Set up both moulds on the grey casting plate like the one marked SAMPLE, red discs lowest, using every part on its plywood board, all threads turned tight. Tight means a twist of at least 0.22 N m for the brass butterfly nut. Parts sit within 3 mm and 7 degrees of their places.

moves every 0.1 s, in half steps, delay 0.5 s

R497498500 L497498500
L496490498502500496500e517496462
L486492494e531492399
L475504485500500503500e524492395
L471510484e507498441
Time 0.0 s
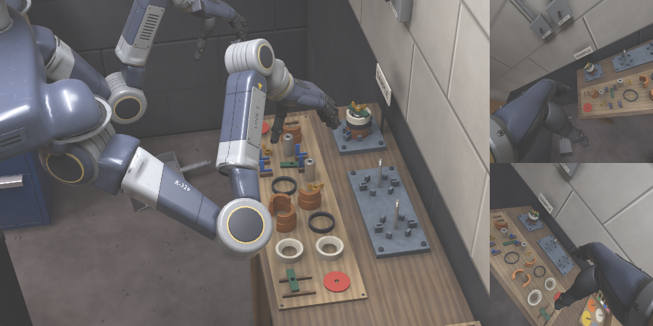C540 R519743570500600500587500549096t515488623i521606624m504606625r487607622l472604602e490733490 L478741643500600500413500451096t515512623i521394624m504394625r487393622l472396602e422758621

L473502487e501500466
L475500491e502496462
L458498479e505486427
L429498463e500476390
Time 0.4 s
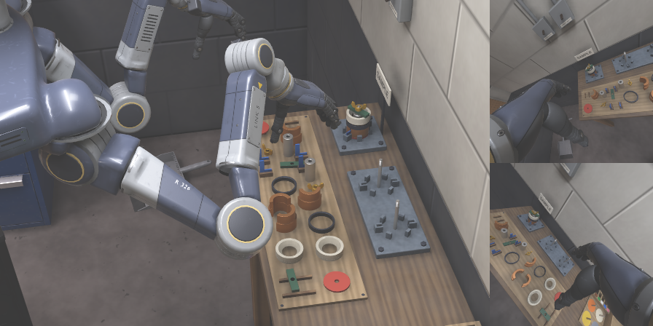C540 R519743570500600500587500549096t515488623i521606624m504606625r487607622l472604602e490733490 L476741641501600500413501451096t515512623i521394624m504394625r487393622l472396602e426757606

L421498454e493474391
L430500461e490478416
L454500478e494484450
L480500494e499492482
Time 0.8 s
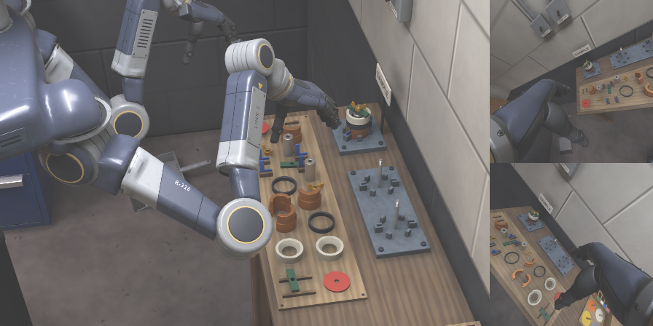C540 R519743570500600500587500549096t515488623i521606624m504606625r487607622l472604602e490733490 L469741638500600500413500451096t515512623i521394624m504394625r487393622l472396602e427756595

hold
hold
hold
hold
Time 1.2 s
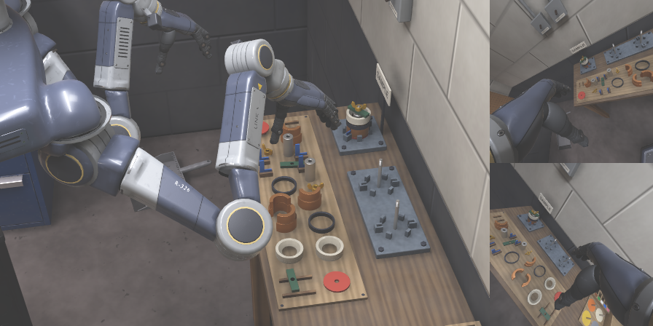C540 R519743569500600500587500549096t515488623i521606624m504606625r487607622l472604602e490733490 L455741630501600500413501451096t515512623i521394624m504394625r487393622l472396602e425752577

hold
L494496500
hold
hold
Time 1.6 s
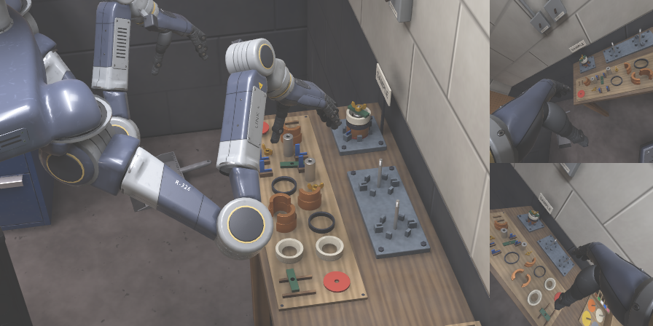C540 R519743570500600500587500549096t515488623i521606624m504606625r487607622l472604602e490733490 L455741630500600500413500451096t515512623i521394624m504394625r487393622l472396602e425751576

hold
R497504500 L497504500
R497516500e500518500 L496518501e500514494
R496532501e501534501 L496534501e502530496
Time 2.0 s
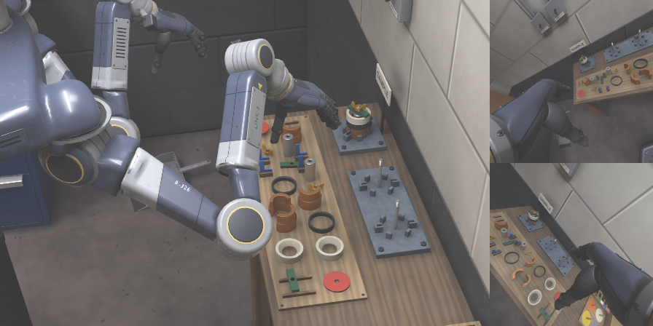C540 R519743570500600500587500549096t515488623i521606624m504606625r487607622l472604602e490733490 L455741630500600500413500451096t515512623i521394624m504394625r487393622l472396602e425751576

R496544501e500544500 L497544500e500544500
R499546501e499546501 L499546501e497546500
R497540500e500542500 L497540500e500540500
R497526500e503532503 L497528500e507530502
R497510500
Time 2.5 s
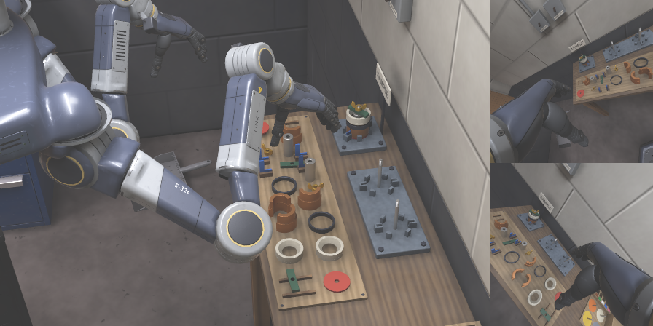C540 R519747569500600500587500549096t515488623i521606624m504606625r487607622l472604602e490737490 L455745630500600500413500451096t515512623i521394624m504394625r487393622l472396602e425755576

hold
hold
hold
hold
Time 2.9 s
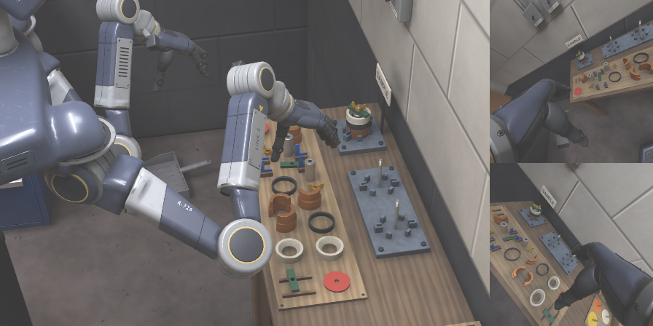C540 R519756569500600500587500549096t515488623i521606624m504606625r487607622l472604602e490746490 L455754630500600500413500451096t515512623i521394624m504394625r487393622l472396602e425764576

B501500499
B506502494
B516506485
B527510475
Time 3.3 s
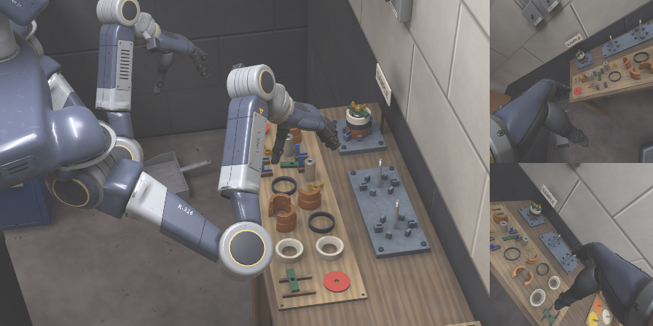C540 R519756569500600500587500549096t515488623i521606624m504606625r487607622l472604602e490746490 L455754630500600500413500451096t515512623i521394624m504394625r487393622l472396602e425764576

B536512467
B543514460
B549516454
B553517451
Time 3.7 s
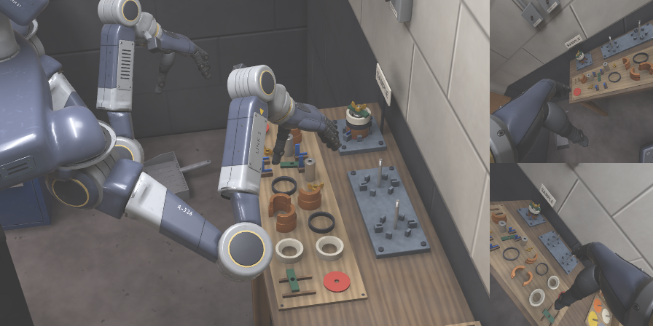C540 R521756568500600500588500547096t515488623i521606624m504606625r487607622l472604602e491746490 L458754630500600501412501453096t515512623i521394624m504394625r487393622l472396602e428764577

B554517450
B552517451
B548516454
B543514460
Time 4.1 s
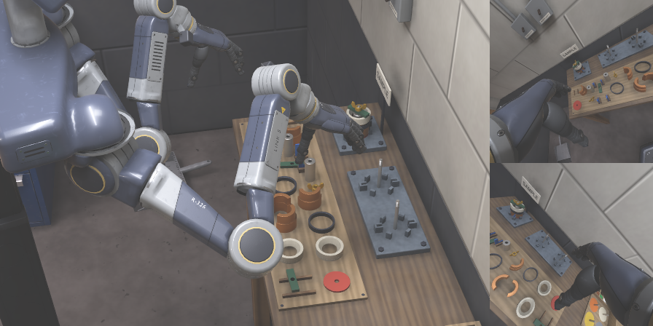C540 R536757566500600500593500536096t515488623i521606624m504606625r487607622l472604602e497746492 L481754635500600500407500464096t515512623i521394624m504394625r487393622l472396602e444764585

B535511467
B525508476
B515505486
hold
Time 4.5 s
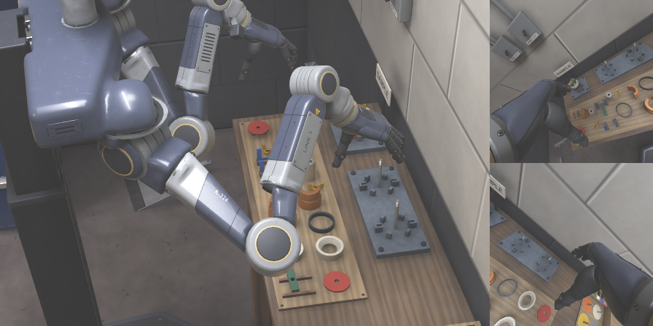C540 R554757561500600500598500522096t515488623i521606624m504606625r487607622l472604602e504746492 L510754636500600500402500478096t515512623i521394624m504394625r487393622l472396602e466764593

hold
hold
L499500501
hold
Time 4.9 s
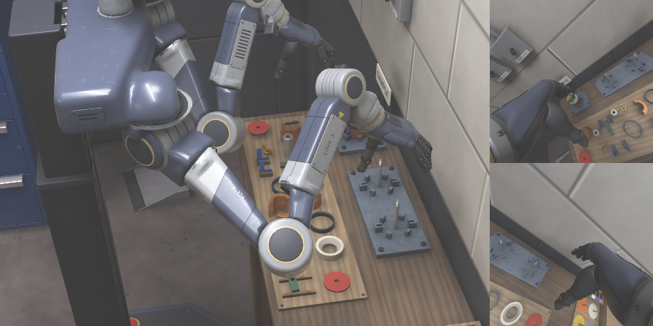C540 R563757556500600500599500514096t515488623i521606624m504606625r487607622l472604602e508746492 L525754635500600500401500485096t515512623i521394624m504394625r487393622l472396602e478764595

hold
hold
hold
hold
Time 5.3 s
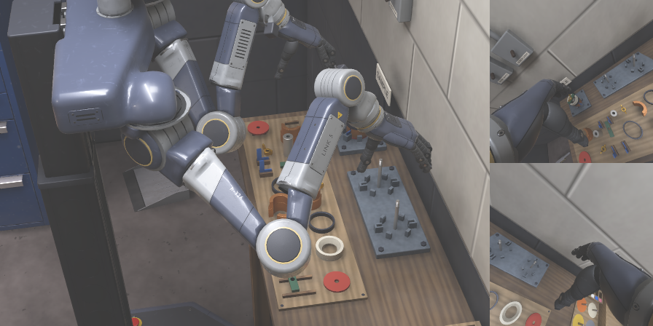C540 R562756556500600500599500514096t515488623i521606624m504606625r487607622l472604602e508746492 L524754634500600500401500485096t515512623i521394624m504394625r487393622l472396602e477764595

Rm500497500
Ri498500500m500480498r500487501l500497502
Ri496500500m501453483r500460494l502476507
Ri495500500m502444459r502439468l506444494
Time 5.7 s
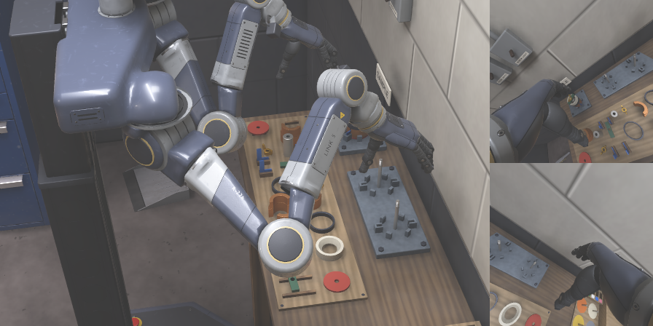C540 R563757556500600500599500514096t515488623i521606624m504606625r487607622l472604602e508746492 L525754635500600500401500485096t515512623i521394624m504394625r487393622l472396602e478764595

Rm502461454r503449451l507439465
Ri498500500m501485467r502476453l504462454
Rr501496474l501491465
Rl500500488
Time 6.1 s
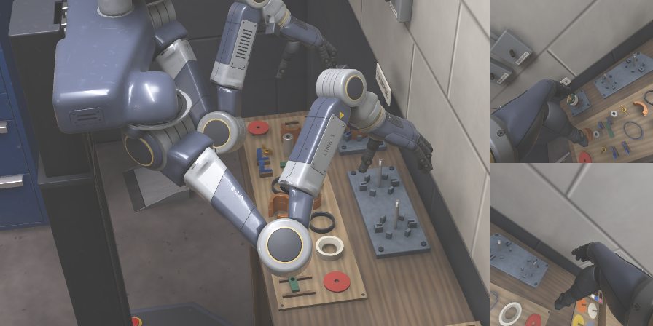C540 R563757556500600500599500514091t515488623i519606624m504582622r487590622l472597606e508746492 L525754635500600500401500485096t515512623i521394624m504394625r487393622l472396602e478764595

Rr500500498l501500498
Rl501500498 Lm500503500
Rl500501497 Li498500500m500520498r500513502l500503502
Rl500501497 Li496500500m500547483r500540494l502524507
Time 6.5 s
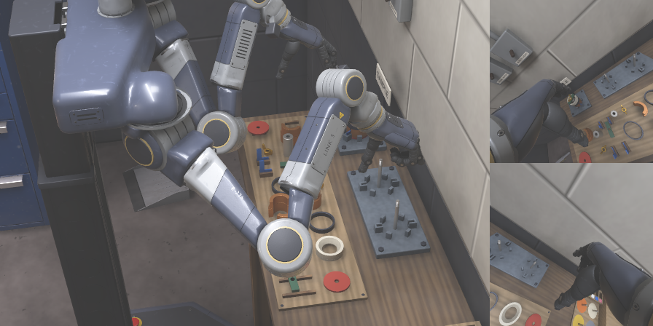C540 R563756556500600500599500514072t515488623i516605624m506544575r490540569l478538565e508746492 L525754635500600500401500485096t515512623i521394624m504394625r487393622l472396602e478764595

Li495500500m502556459r502561468l506556494
Lm502539454r503551450l507561465
Li498500500m502515467r502525457l504537452
Lr501505478l502510467
Ll500499486
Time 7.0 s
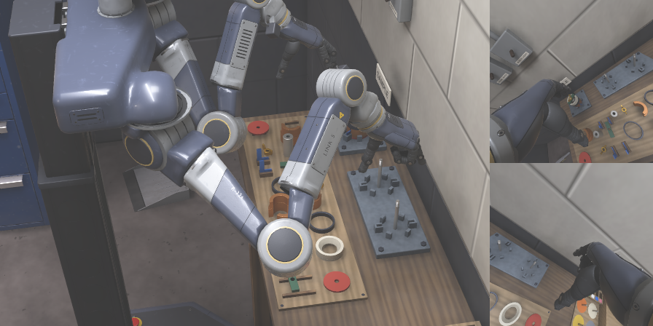C540 R563756556500600500599500514072t515488623i516605624m506544574r490540566l478539560e508746492 L525754635500600500401500485096t515512623i520394624m504407624r487401623l472398603e478764595

Lr500500495l500499496
Lr500499496l500499497
L501494504500500497500
L504488507502498493500e507502510
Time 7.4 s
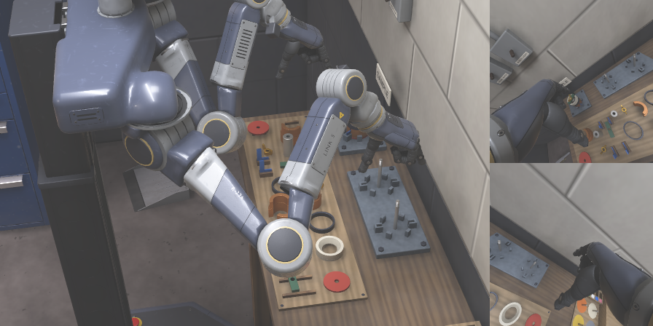C540 R563756556500600500599500514072t515488623i516605624m506544574r490540566l478539559e508746492 L525754635500600500401500485071t515512623i516395624m506456576r490461574l478462567e478764595

L510480510500496489500r500500499e511504514
L512474513502496484500e515504519
L515466516503496480500e518504522
L517458517503496477500e520504527
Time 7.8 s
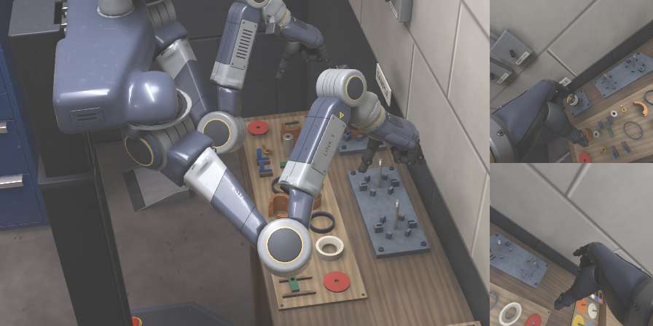C540 R563756556500600500599500514072t515488623i516605624m506544574r490540566l478539559e508746492 L525754635500600500401500485072t515512623i515394624m506456574r490460567l478461560e478764595

L519450517504496475500e523504533
L518444519506496472500e524506537
L517440517506498469500e526508545
L517434515507498466500e526508550
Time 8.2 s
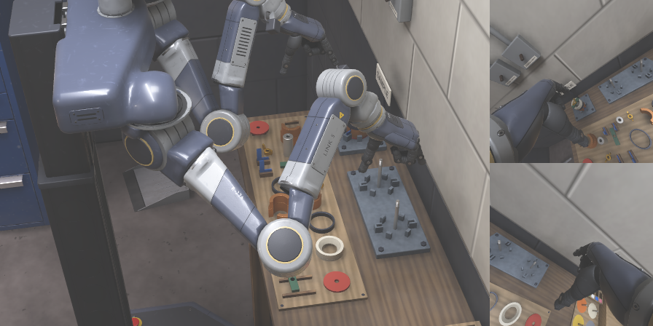C540 R563757556500600500599500514072t515488623i516605624m506544574r490540566l478539559e508746492 L528749637510600502402510483072t515512623i515394624m506456574r490460566l478461560e481765599

L512432510508500465500e524508554
L508430506509502466500e524510560
L504432499511506465500e519510567
L502436490512508466500e515510571
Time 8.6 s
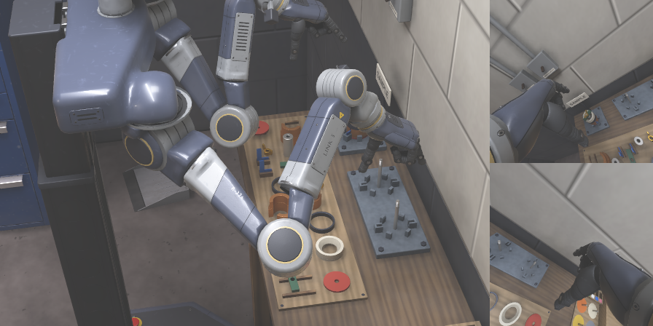C540 R563757556500600500599500514072t515488623i516605624m506544574r490540566l478539559e508746492 L533738641529596507406529481072t515512623i515394624m506456574r490460566l478461560e486765607

L498442483512512469500e514510575
L495452474512514472500e506510579
L491464464515518475500e499512581
L488476459516522479500e494510583
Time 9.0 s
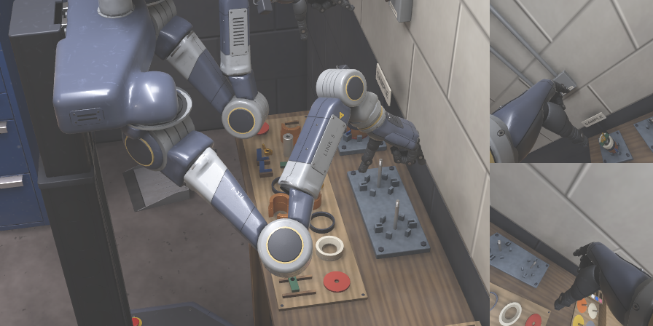C540 R563756556500600500599500514072t515488623i516605624m506544574r490540566l478539559e508746492 L537722642552585513417553485072t515512623i515394624m506456574r490460566l478461560e492767620

L487490452516526485500e489506587
L489504450519528493500e486500590
L493516452523530498500e483494593
L498528458528530504500e481490593
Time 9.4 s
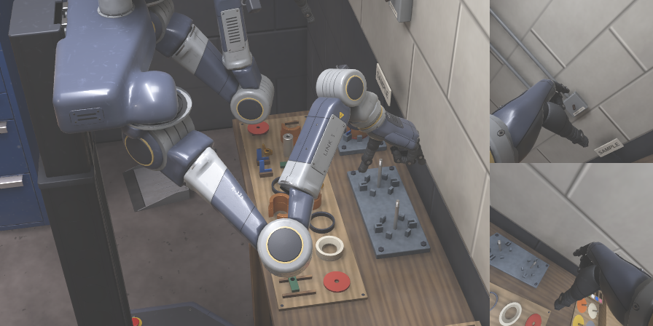C540 R563756556500600500599500514072t515488623i516605624m506544574r490540566l478539559e508746492 L538710637570569515430571498072t515512623i515394624m506456574r490460566l478461560e494768636

L502538468531528509500e478482593
L506544480532526514500e472472595
L509552495533526518500e466468595
L510560507535524522500e461464595
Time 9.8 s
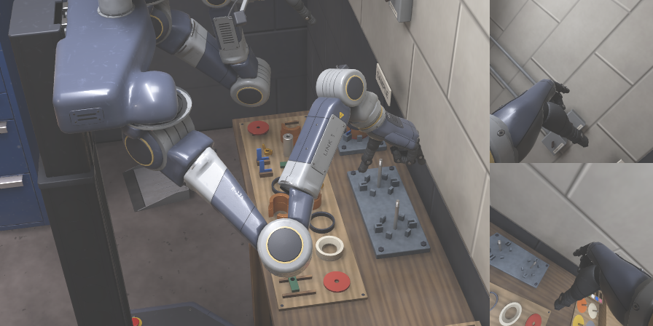C540 R563756556500600500599500514072t515488623i516605624m506544574r490540566l478539559e508746492 L536709627578561510438576522072t515512623i515394624m506456574r490460566l478461560e492768656

L508568520530520526500e452462589
L502572531525516529500e444460583
L495574541519514532500e437460576
L489576546513510534500e432460570
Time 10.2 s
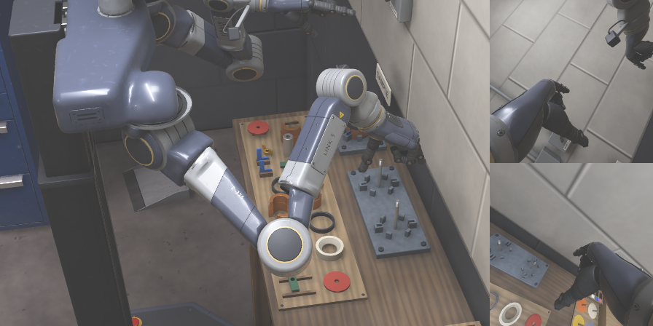C540 R563756556500600500599500514072t515488623i516605624m506544574r490540566l478539559e508746492 L537719620575565510440562551072t515512623i515394624m506456574r490460566l478461560e486762676

L482574550508506534500e429460562
L476570553503504535500e428460555
L472566554498500535500e427462545
L469560554495496532500e427466536
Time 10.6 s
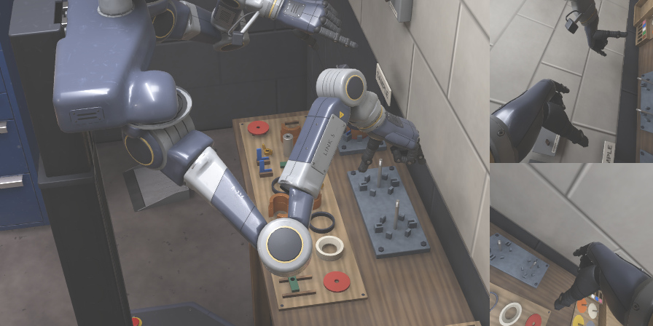C540 R563756556500600500599500514072t515488623i516605624m506544574r490540566l478539559e508746492 L538735625562577515438536570072t515512623i515394624m506456574r490460566l478461560e474754694

L465552553492494529500e430468528
L463546549489492527500e432470521
L465538544488492525500e440468515
L466532540488490522500e447468511
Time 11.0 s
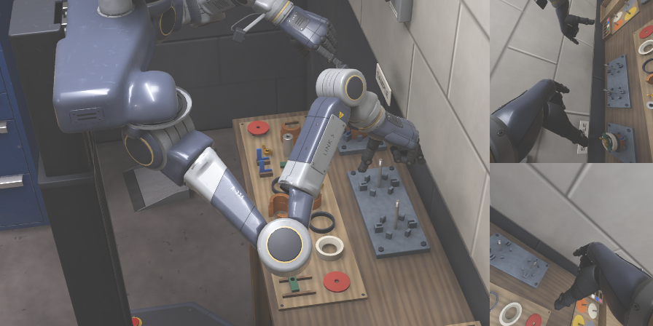C540 R563756556500600500599500514072t515488623i516605624m506544574r490540566l478539559e508746492 L533752637541590517434515574072t515512623i515394624m506456574r490460566l478461560e458745706

L469528535488490519500e450478509
L472524529490490515500e457480505
L477518525490490512500e466482502
L481512521493490510500e472484502
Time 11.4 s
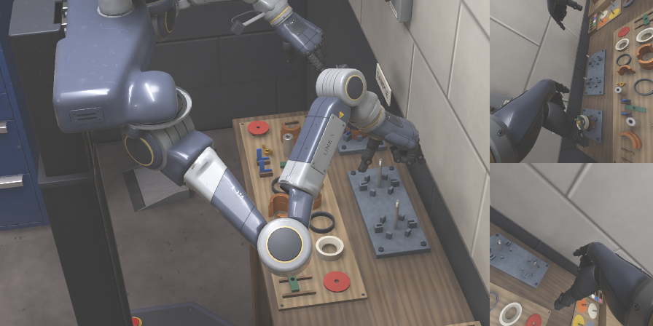C540 R563756556500600500599500514072t515488623i516605624m506544574r490540566l478539559e508746492 L525763648519597512428505570072t515512623i515394624m506456574r490460566l478461560e443739711

L484510515494494508500e477490502
L488506508496496504500e484492501
L493502504
hold
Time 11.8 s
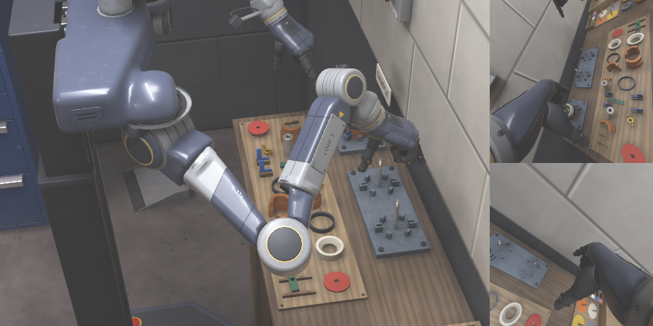C540 R563756556500600500599500514072t515488623i516605624m506544574r490540566l478539559e508746492 L518770655505600504423501564072t515512623i515394624m506456574r490460566l478461560e433734712

hold
hold
L499500499499500501500
L493508501499504501500t500495501i500505501
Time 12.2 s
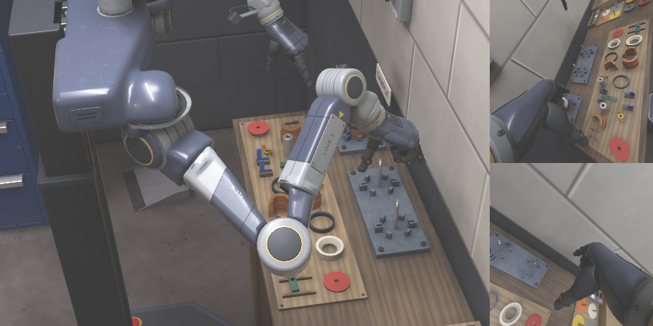C540 R563756556500600500599500514072t515488623i516605624m506544574r490540566l478539559e508746492 L516772658501600500420500560072t515512623i515394624m506456574r490460566l478461560e429732712

L478538512497516503500t500488501i500511501
L464570523494528506500t500488501i500512501
L453592528491538505500t500487500i500512500
L448600530491544508500t500492501i500509501m500500499r500500499e474546478
L447604531493546510500t500498500i500502500m500501500r500500499e491534484
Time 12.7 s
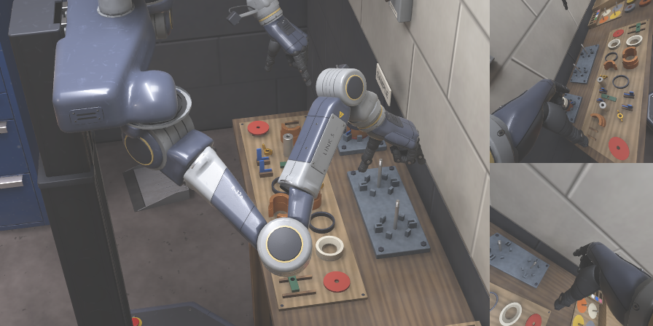C540 R563756556500600500599500514072t515488623i516605624m506544574r490540566l478539559e508746492 L515772658500600500420500560072t515512623i515395624m506456574r490460566l478461560e429733712

L451600530493544510500t500499500i500501500m500501500r500500501e503530489
L457584524494538508500m500500501r500500501e510524493
L467560518497528506500m500499500
L483528508500514503500
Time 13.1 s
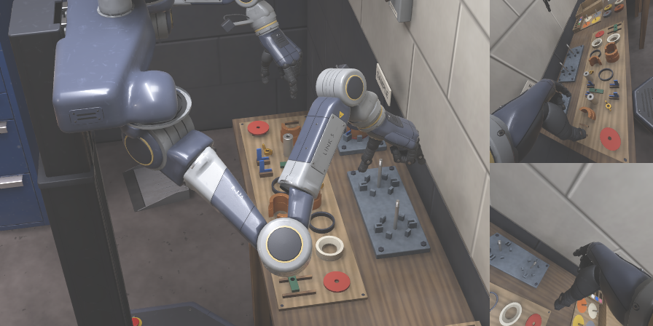C540 R563756556500600500599500514072t515488623i516605624m506544574r490540566l478539559e508746492 L507788662496600495436501577049t515497624i515410625m506456574r490460566l478461560e421744707

L494506500
hold
hold
hold
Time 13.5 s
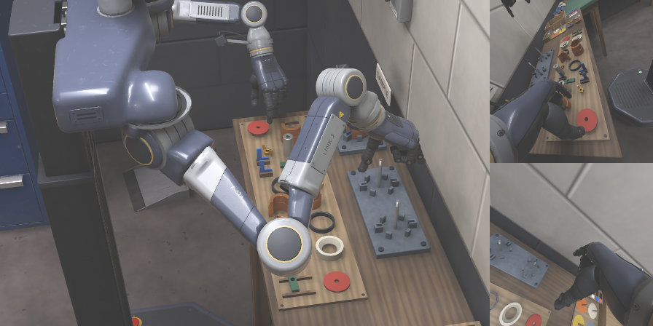C540 R563756556500600500599500514072t515488623i516605624m506544574r490540566l478539559e508746492 L497808668487599492462503592045t515495625i516412625m506457575r490460566l478461560e422750705

hold
L500500500
hold
hold
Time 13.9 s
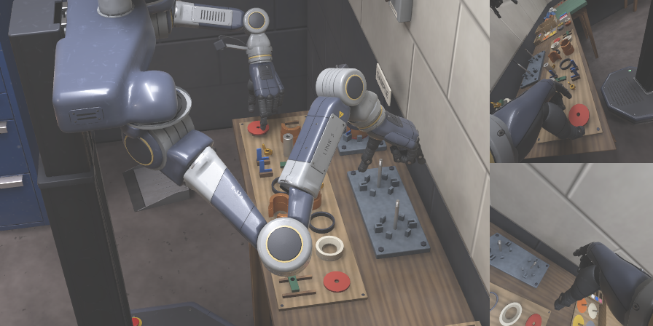C540 R563756556500600500599500514072t515488623i516605624m506544574r490540566l478539559e508746492 L496810669486599492465502594045t515495625i516412625m506456574r490460566l478461560e422750705

L500508500503502500500
L500518500504504502500
L499526499503502500500
L499526499
L499522499
L499516499t500497500i500505500
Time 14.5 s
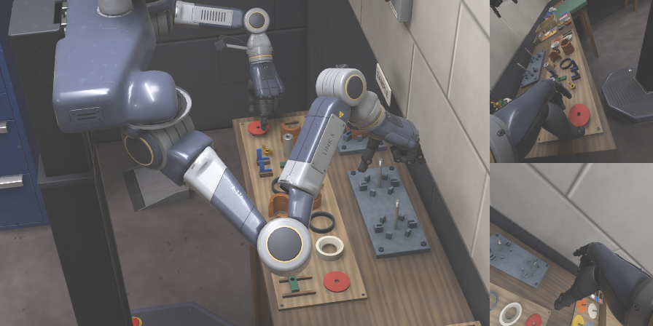C540 R563756556500600500599500514072t515488623i516605624m506544574r490540566l478539559e508746492 L496811669486599493465501594045t515495625i516412625m506456574r490460566l478461560e423750705

L499508499t500489500i500511500
hold
Lt500492500i500505500
Lt500501500
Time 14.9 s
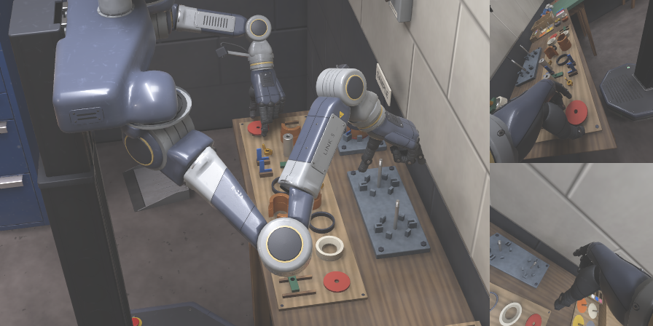C540 R563756556500600500599500514072t515488623i516605624m506544574r490540566l478539559e508746492 L496817669485599495466500594045t515495625i516412625m506456574r490460566l478461560e423752704

Lt500495499i500508499m500500498r500500498l500500499
Lt501489499i501514499m500500497r500500497l501500497
Lt501486498i501514498m500500497
Lt501484498i501515498m500500497r500500497l501499497
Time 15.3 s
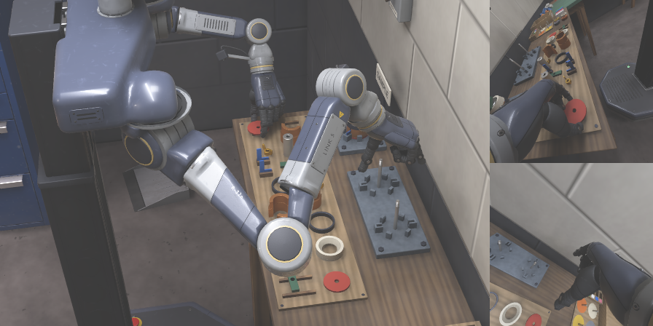C540 R563756556500600500599500514072t515488623i516605624m506544574r490540566l478539559e508746492 L496818669485599495466500594034t515487625i515420625m506456574r490460566l478461560e424753704

L497496500m500500497r500500497
L500488497m500500497r500500497l500500498
L512464486m500500497r500500497l500500498e517482512
L529440472
R499500499 L544424459m500500497r500499497l500499498
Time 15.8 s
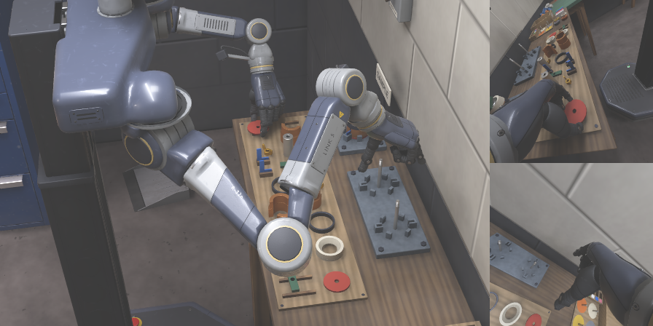C540 R563756556500600500599500514072t515488623i515605624m506544574r490540566l478539559e508746492 L496818669485599495466500594033t515487624i515423625m506456571r490460564l479461557e424753704

L554416449500502500500
L559414446t500484498m500500497r500499498l500499498e579466519
L562418444500502500500e589460515
L568430438i502515497m500499498r500499499l500499498
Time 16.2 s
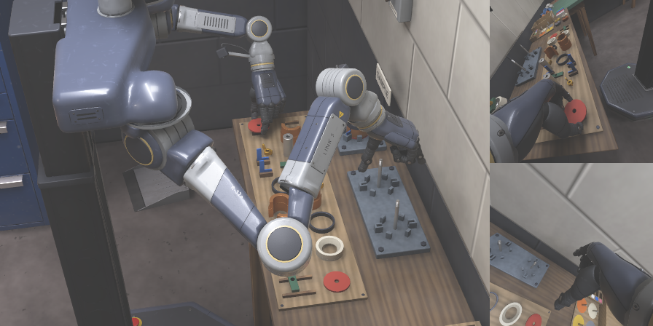C540 R563756556500600500599500514072t515488623i516605624m506544574r490540566l478539559e508746492 L498812667486599495466500594033t515487624i515423625m506456567r490460560l479460554e427750706

L575446431
L581466426499502499500
L584484423t501485498r499499499e610488468
L587496423500502500500e609486458
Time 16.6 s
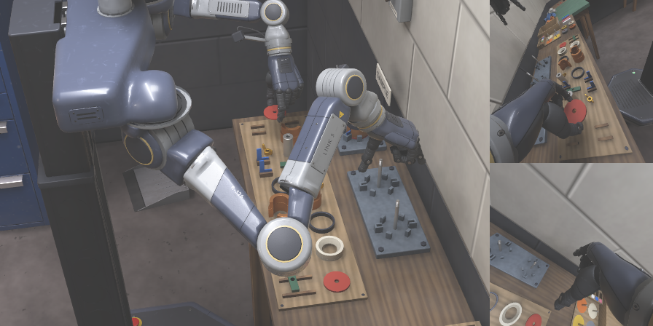C540 R563757556500600500599500514072t515488623i516605624m506544574r490540566l478539559e508746492 L511795657485599495467499595033t515487624i515423625m506456564r490459558l478459552e443743710

L587504423e603492446
L586514424e597498436
L586522424500502497500e590498429
L584528426
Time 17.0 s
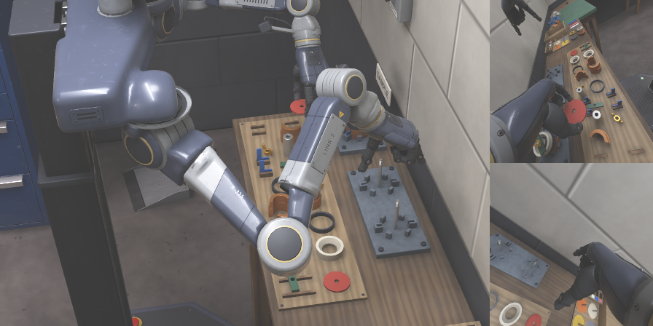C540 R563757556500600500599500514072t515488623i516605624m506544574r490540566l478539559e508746492 L528785642485599495469500595033t515487624i515423625m506455563r490458557l478458551e466739706

L580534430
L567532442
L549526459500502497500
L525516479
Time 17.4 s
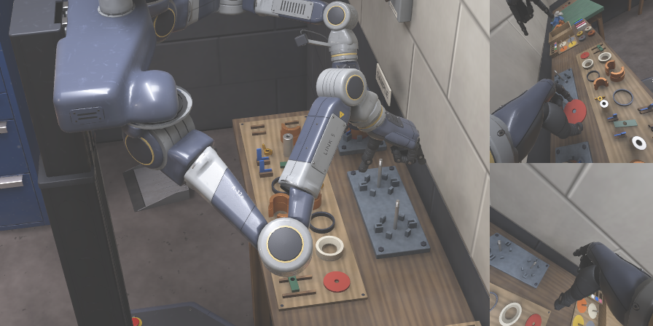C540 R563757556500600500599500514072t515488623i515605624m506544574r490540566l478539559e508746492 L547786625484599496470499595033t515487624i515423625m506455563r490458556l478458550e488737692

hold
hold
hold
hold
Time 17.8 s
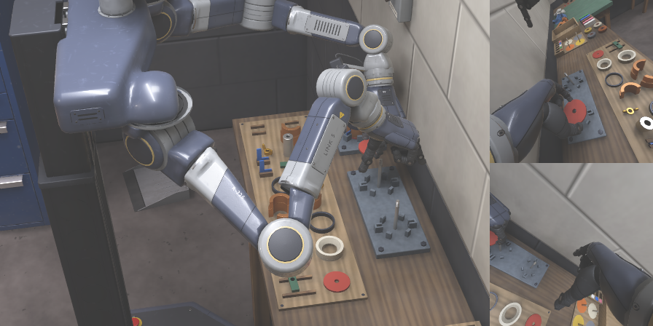C540 R563757556500600500599500514072t515488623i515605624m506544574r490540566l478539559e508746492 L564793611484599496471499596033t515487624i515423625m506455563r490458556l478458550e501739675

hold
hold
L497500503
hold
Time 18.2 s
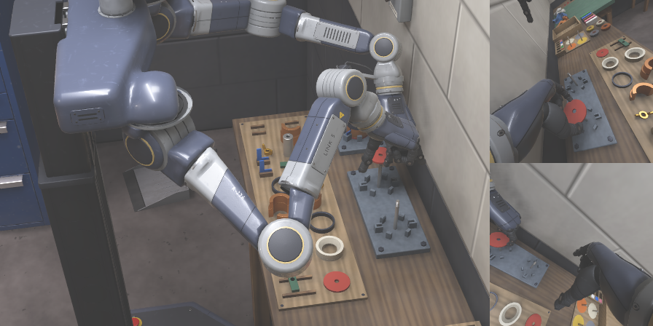C540 R563756556500600500599500514072t515488623i515605624m506544574r490540566l478539559e508746492 L566794609485599496472500596033t515487624i515423625m506455563r490458556l478458550e502739674

L499498501
hold
hold
L497500500500498500500
L499502501
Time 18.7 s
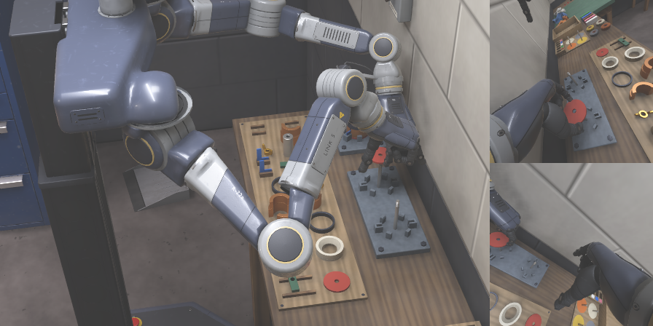C540 R563757556500600500599500514072t515488623i516605624m506544574r490540566l478539559e508746492 L566794609485599496472500596033t515487624i515423625m506455563r490458556l478458550e502739674

L499506501
L497510500499500499500
L497512500
L499516501
L497526500e502504493
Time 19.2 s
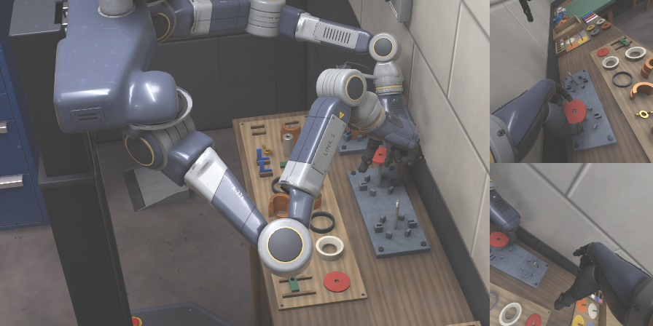C540 R563757556500600500599500514072t515488623i515605624m506544574r490540566l478539559e508746492 L566795609485599496471500596033t515487624i515423625m506455563r490458556l478458550e502739674

L496536501e502510490
L497544503t502484498i501515498r500499500
L497550500
L497548500
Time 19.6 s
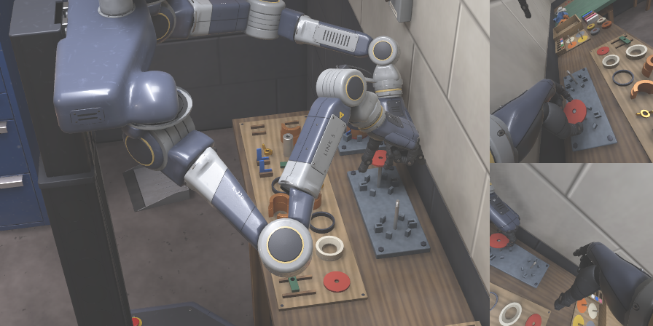C540 R563757556500600500599500514072t515488623i516605624m506544574r490540566l478539559e508746492 L566798609486599495471500596033t515487624i515423625m506455563r490458556l478458550e501741674

L497540500
L496532501
L496524501
L497516500
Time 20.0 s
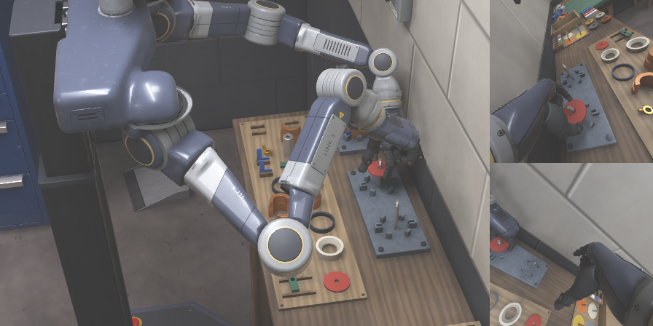C540 R563757556500600500599500514072t515488623i515605624m506544574r490540566l478539559e508746492 L566807609485599495471500596033t515487624i515422625m506455563r490457556l478458550e501745671

L497508500
hold
hold
hold
